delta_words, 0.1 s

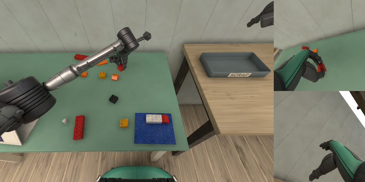R 406 152 475, 7 58 81, 5 -82 57, 96, tips 15 -12 123, 21 106 124, 4 106 125, -13 107 122, -28 104 102. L -79 417 470, 0 100 1, 59 1 -81, 26, tips 15 -25 124, 24 -66 125, 6 -66 126, -10 -41 58, -21 -40 53. Base. Head 0 43. Camera 491, 0 81 59, 100 0 0

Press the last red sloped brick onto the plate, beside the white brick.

R right 0 L right 21 up 3 near 54 cw 7 close 14t503472490i498514496m499515494r500499498l500499499 B500500500 E499499
